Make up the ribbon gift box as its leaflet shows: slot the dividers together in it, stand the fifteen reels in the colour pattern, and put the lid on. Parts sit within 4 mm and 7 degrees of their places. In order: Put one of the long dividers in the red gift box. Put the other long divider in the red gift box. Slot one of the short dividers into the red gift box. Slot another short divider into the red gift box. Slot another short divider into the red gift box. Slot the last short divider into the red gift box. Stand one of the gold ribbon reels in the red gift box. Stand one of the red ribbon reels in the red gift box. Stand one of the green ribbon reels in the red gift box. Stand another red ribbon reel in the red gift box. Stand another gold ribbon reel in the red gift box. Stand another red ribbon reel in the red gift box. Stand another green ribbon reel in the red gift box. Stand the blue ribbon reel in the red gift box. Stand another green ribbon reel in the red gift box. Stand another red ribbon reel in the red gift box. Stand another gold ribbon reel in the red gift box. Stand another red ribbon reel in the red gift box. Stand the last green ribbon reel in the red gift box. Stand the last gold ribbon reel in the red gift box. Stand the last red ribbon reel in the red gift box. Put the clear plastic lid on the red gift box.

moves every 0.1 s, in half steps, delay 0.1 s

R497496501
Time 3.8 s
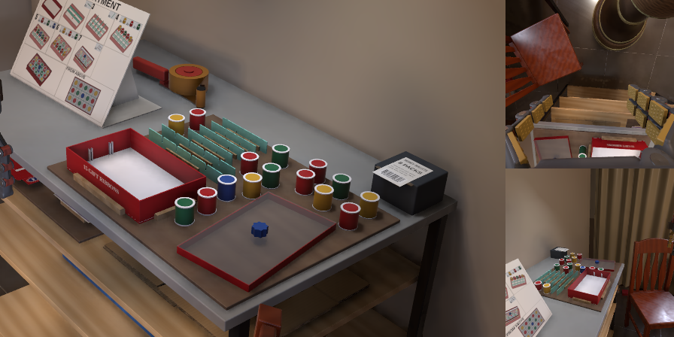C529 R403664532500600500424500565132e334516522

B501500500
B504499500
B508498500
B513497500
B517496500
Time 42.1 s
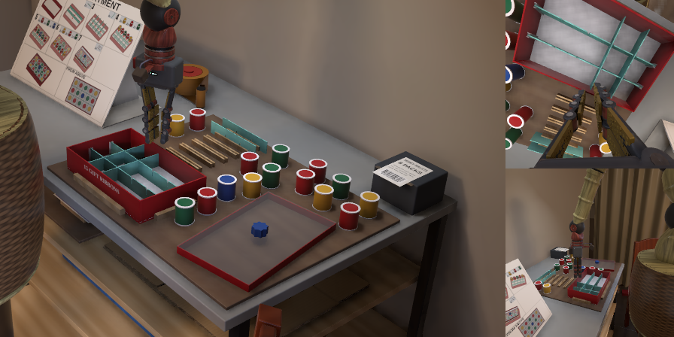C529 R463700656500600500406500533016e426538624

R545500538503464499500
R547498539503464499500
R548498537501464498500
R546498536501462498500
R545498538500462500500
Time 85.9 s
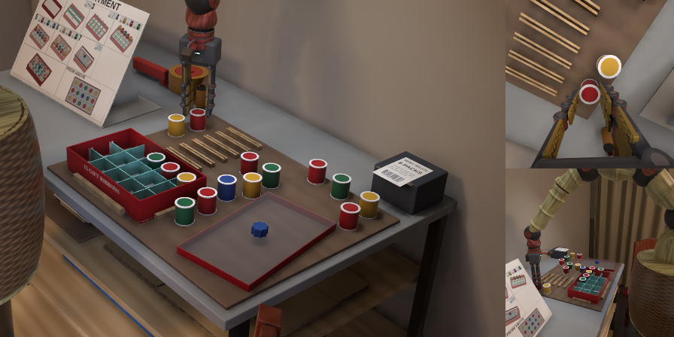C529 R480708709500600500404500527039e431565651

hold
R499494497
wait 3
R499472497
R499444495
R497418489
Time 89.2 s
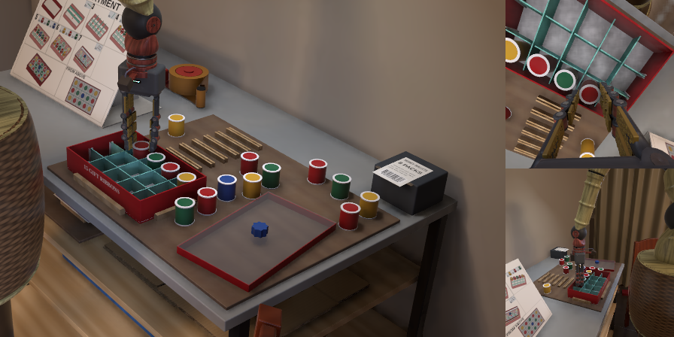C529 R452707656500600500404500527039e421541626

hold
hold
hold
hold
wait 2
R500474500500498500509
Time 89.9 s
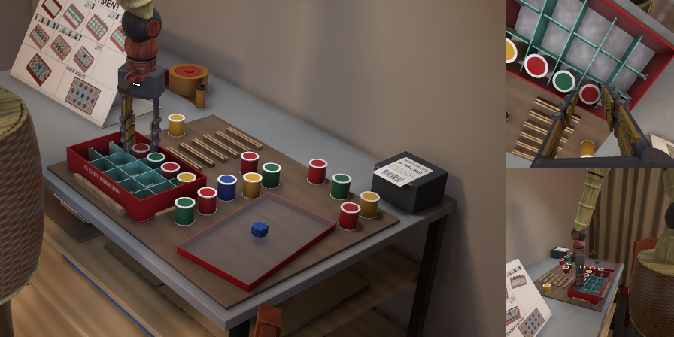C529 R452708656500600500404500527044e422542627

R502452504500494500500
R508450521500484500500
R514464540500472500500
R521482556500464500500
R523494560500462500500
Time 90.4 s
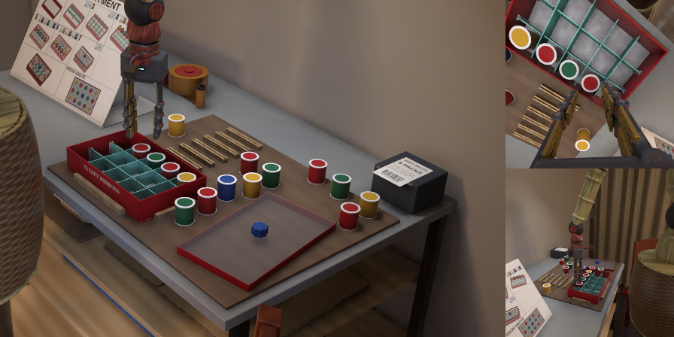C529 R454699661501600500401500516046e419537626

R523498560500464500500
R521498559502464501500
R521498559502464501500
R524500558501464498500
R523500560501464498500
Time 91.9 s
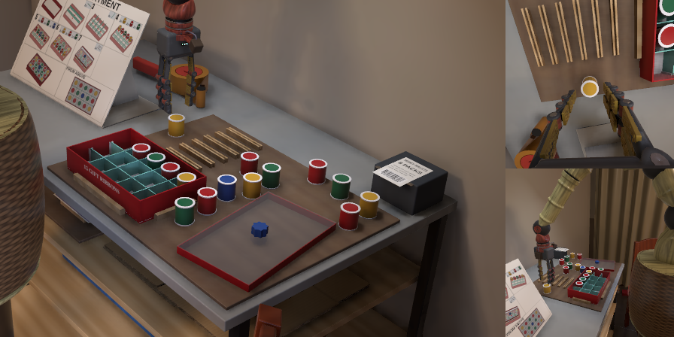C529 R468700699500600500419500441053e424552644

hold
hold
hold
R499514497
R499534497500500500477
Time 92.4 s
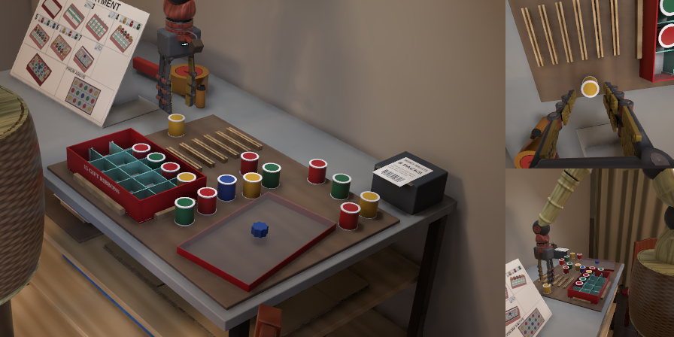C529 R468700699500600500419500441053e424552644

R498538496
R499526497
R499512497
hold
hold
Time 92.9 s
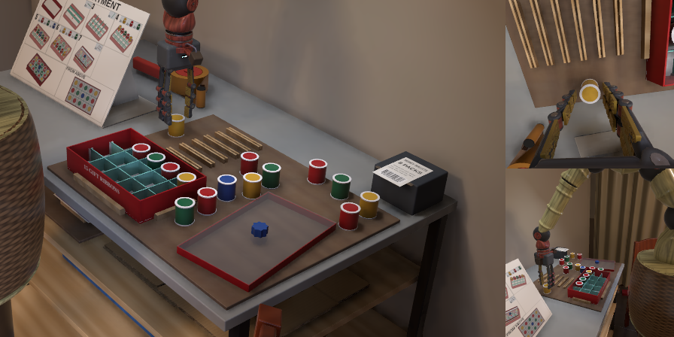C529 R468708699500600500419500441048e426557647

hold
hold
hold
R501470498
R500442496503496499500
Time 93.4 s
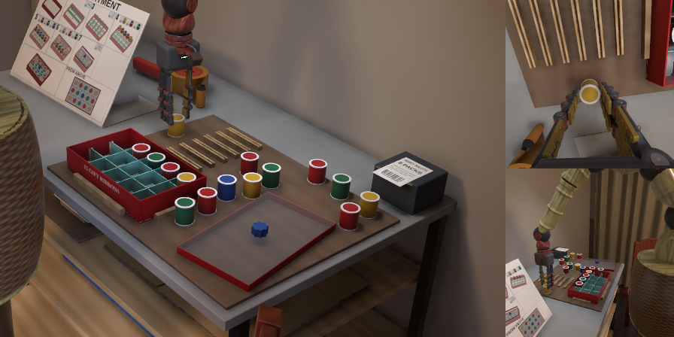C529 R468708699500600500419500441039e426557647

R496420491502484497500
R489420480501474494500
R472440461504468493500
R456470440503466495500
R448492426503464495500
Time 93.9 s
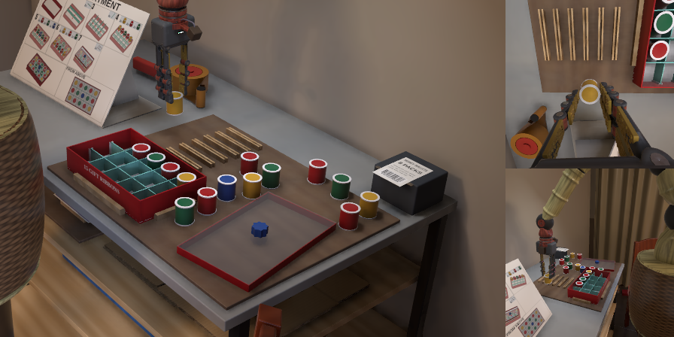C529 R465691695504600503430505428039e419543639

R447498425504464493500
R447502425506466494500
R446502427505466496500
R447502428504466498500
R451500430504468498500
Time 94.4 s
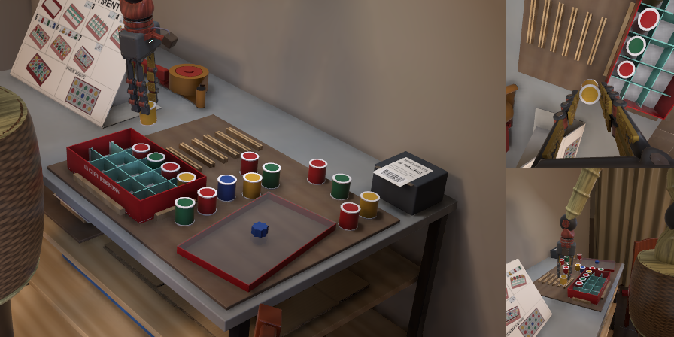C529 R451691676509599510458513410039e410533627

R462500443504476498500
R474500462504484498500
R488500481
R495498493
hold
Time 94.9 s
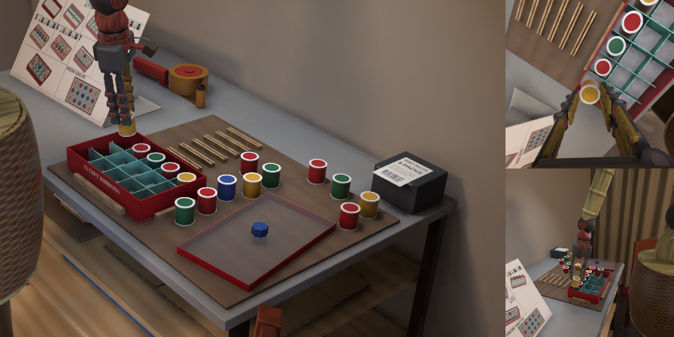C529 R442692664509599515476516404039e406530619

R501496498500498500500
hold
hold
R499518497500498500500
R499540497500496500500
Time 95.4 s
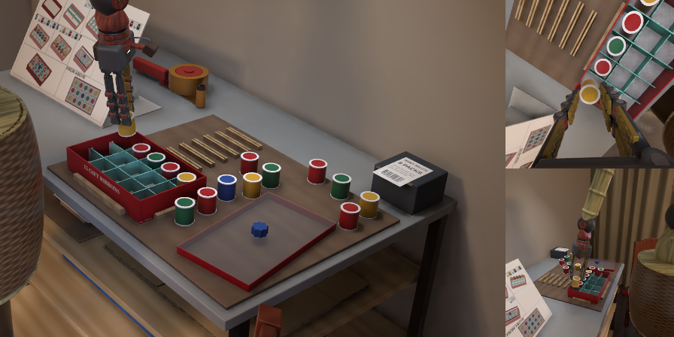C529 R442692664509599514477516404039e406530619

R499546497501496498500
R499538497501496498500
R498528496
R498522496
R501518498
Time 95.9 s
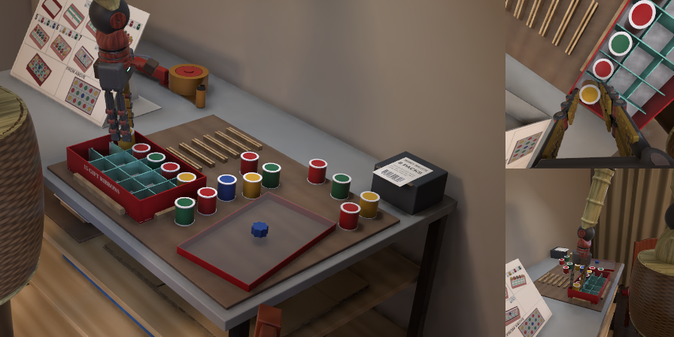C529 R441703664508599514480516403039e410538624

R501518498500500500510
R503510499501500498506
R501502498
hold
R499496497502502501500
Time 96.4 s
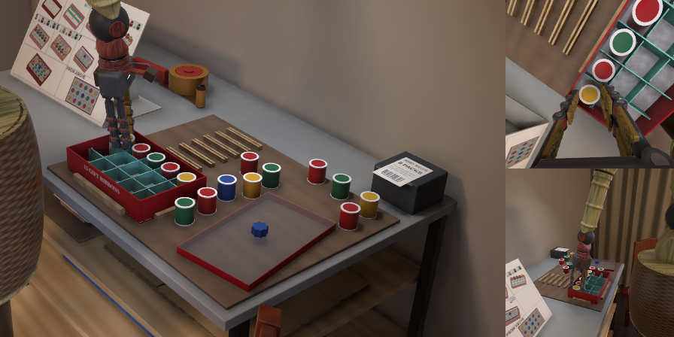C529 R442707664509599515480516403044e411541625

R500494496506506501500
R501490494512510503500
R501488491516512505500
R501488494516512505500
R503492502
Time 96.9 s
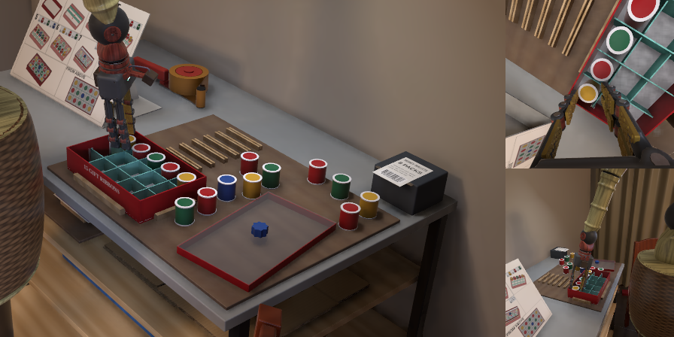C529 R442706663508597521474523406045e405545615

R505496512504502500500
R505500512
R501498503500500500500
hold
hold
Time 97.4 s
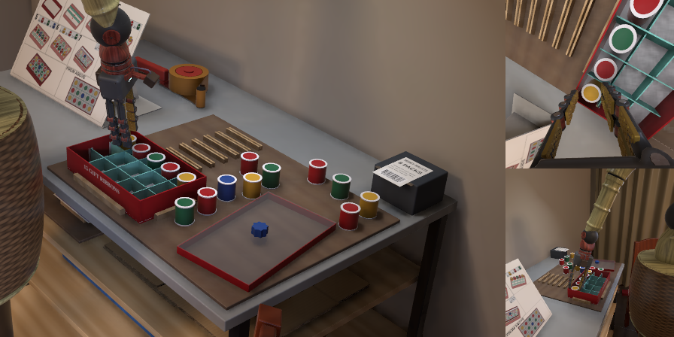C529 R443705665508597525470526408045e402547611

hold
hold
R508476491500500500508
R521458484
R552460482495500501500
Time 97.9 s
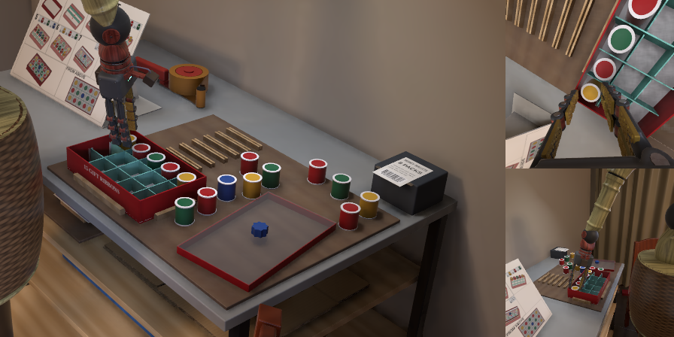C529 R443704665508597525471526408045e402545611

R583478481491498504500
R603494486488498505500
R607500488489500503500
R603500486489500503500
R600498484490498501500
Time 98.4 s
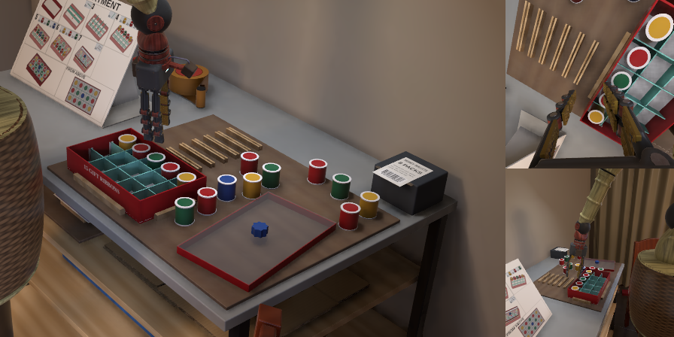C529 R464699661505598518471519406053e416543613

R600498484488498500500
R600498487488500500500
R602500488488500500500
R602500488490498501500
R597500489490498501500
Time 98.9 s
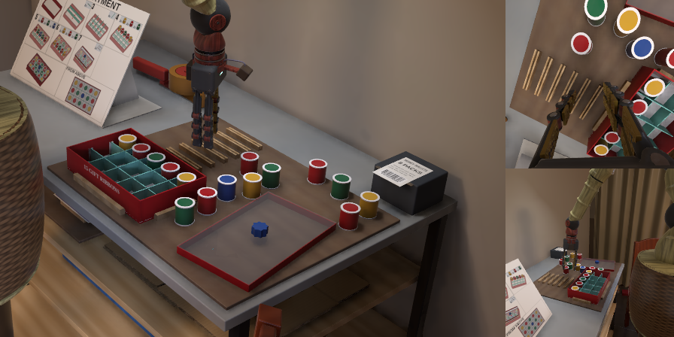C529 R491699657502600508472509404053e432550616

R588498489490500501500
R565498492493500500500
R542496495494500499500
R517496498
hold
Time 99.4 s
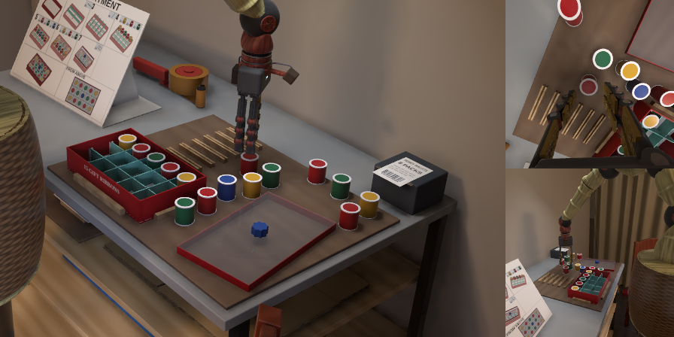C529 R512700655499600501472500404053e444559617

R497496501
hold
hold
hold
R496496502
hold
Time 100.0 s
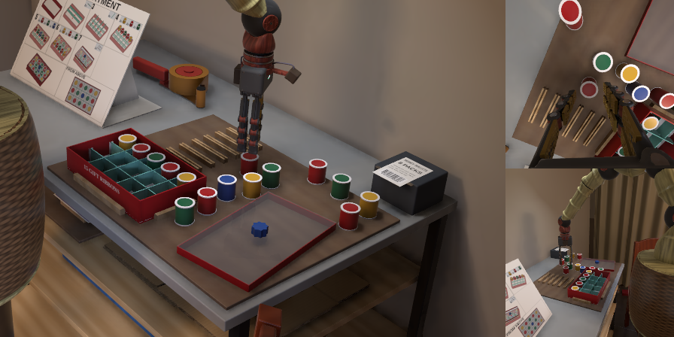C529 R513700655500600500472500404053e444560618

R495496501
hold
hold
hold
R498518499
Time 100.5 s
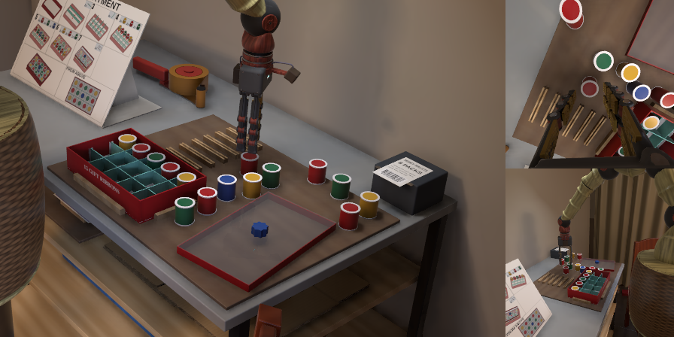C529 R513700655500600500472500404053e444560618

R498536499500500500477
R497540498
R497524501
R496510500
hold
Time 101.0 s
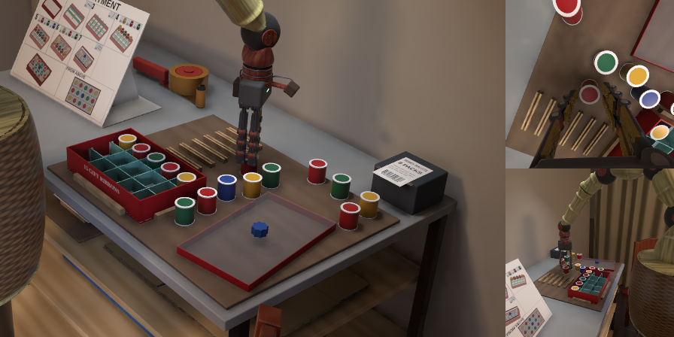C529 R513708655500600500472500404045e447565619

hold
hold
hold
hold
R498468499
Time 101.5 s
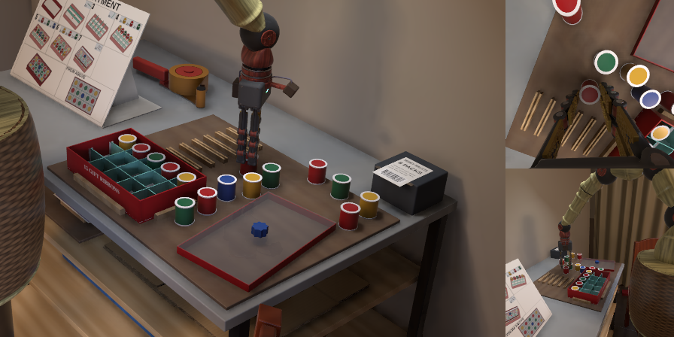C529 R513708655500600500472500404039e447565619

R496436500
R481412501
R459414499
R428442500
R400476502
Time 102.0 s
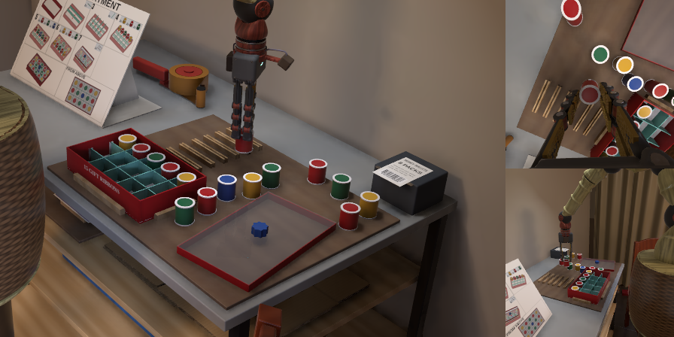C529 R507691655501600501472501404039e440553617

R385498502
R385500502
R386500501
R387500499
R387500499
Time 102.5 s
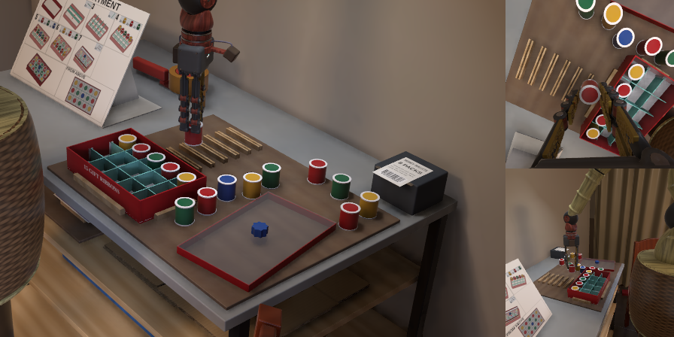C529 R478691656501600500472500404039e424542616

R386502501
R388500502
R389500500
R393500500
R399502499
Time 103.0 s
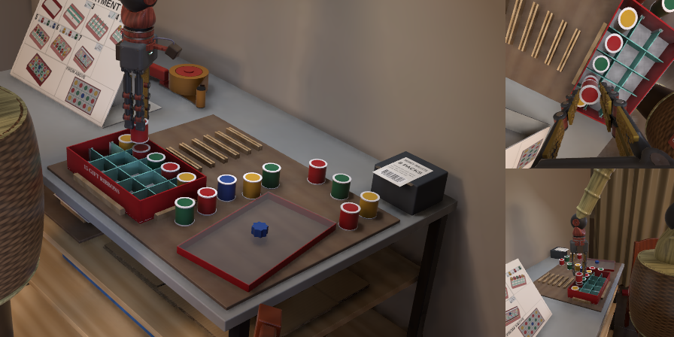C529 R448692657501600500472500404039e409535616

R422500499
R449498500
R475498499
hold
hold
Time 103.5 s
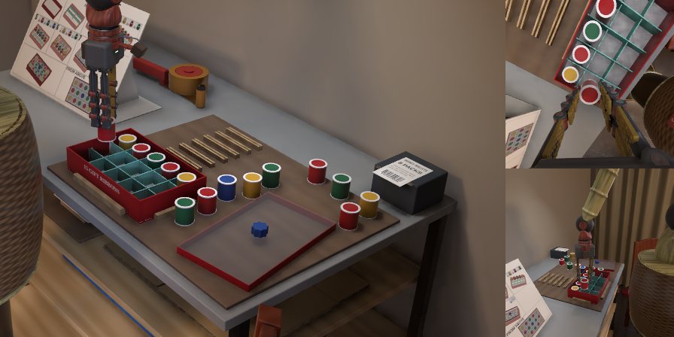C529 R433692657500600500472500404039e400533615

hold
hold
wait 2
R502498497
hold
R500496496
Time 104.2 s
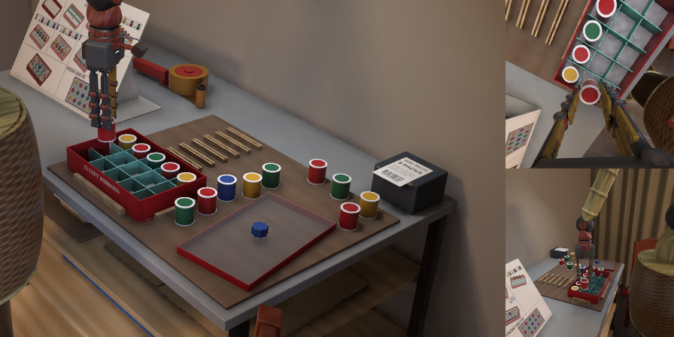C529 R433692657500600500472500404039e400533615

hold
hold
R501524498
R501548498
R501556498
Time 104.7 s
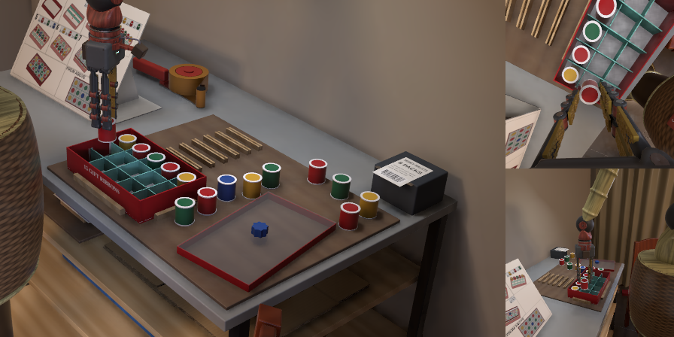C529 R433694657500600500472500404039e401534616

R501546498
R499536495
R498524496503500499510
R499512497503500499505
R501506498
